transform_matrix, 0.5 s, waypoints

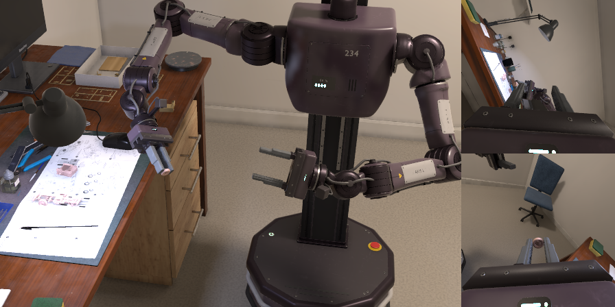R 450 -408 138, 69 56 -46, 72 -51 47, 23. L 492 -156 209, 9 -97 23, -34 19 92, 56. Camera 1766 17 1064, -83 -16 -54, -19 98 0
right matrix: -0.026 0.724 0.689 0.450 0.658 -0.506 0.557 -0.408 0.753 0.468 -0.463 0.138; gripper: 0.023
left matrix: 0.935 -0.344 0.086 0.492 0.158 0.188 -0.969 -0.156 0.318 0.920 0.230 0.209; gripper: 0.056

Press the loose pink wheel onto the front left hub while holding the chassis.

right matrix: -0.060 0.413 0.909 0.524 0.309 -0.858 0.410 -0.321 0.949 0.305 -0.076 0.176; gripper: 0.015
left matrix: 0.951 -0.120 0.285 0.532 0.303 0.176 -0.937 -0.223 0.062 0.977 0.204 0.175; gripper: 0.035
